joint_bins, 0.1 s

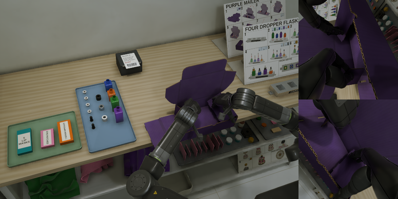R joints 78 17 -58 97 34 -102 33, 575 -70 870, 2 -30 -95, 95 29 -8, 96, tips 16 -11 123, 22 106 124, 4 110 125, -13 106 121, -28 104 102. L joints 74 33 -61 96 51 -56 -25, 638 88 849, 57 15 -81, -33 94 -5, 0, tips 16 -39 124, 17 -50 125, 6 -45 63, -10 -42 56, -22 -42 51. Torso joints 179. Base. Camera -88 526 1838, 64 -23 -73, -32 -95 2

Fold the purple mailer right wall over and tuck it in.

130 129 128 124 135 130 115 255 128 128 128 127 127 128 128 127 128 128 128 128 128 128 128 128 128 128 128 128 128 128 0 128 128 128 128 128 128 128 128 128 128 128 128 128 128 128 128 128 128 128
